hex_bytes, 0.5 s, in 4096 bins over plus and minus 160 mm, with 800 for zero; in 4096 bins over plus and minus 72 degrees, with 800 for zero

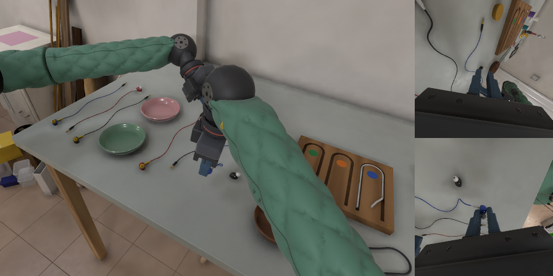R 20 422 387, -14 99 7, -30 3 -95, 15. L 49 396 557, 51 55 -66, 48 -82 -32, 14. Camera 484, 4 66 75, 100 -6 0

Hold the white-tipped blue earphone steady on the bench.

98958677E87374C411FFF81B85F85A800800800DFE
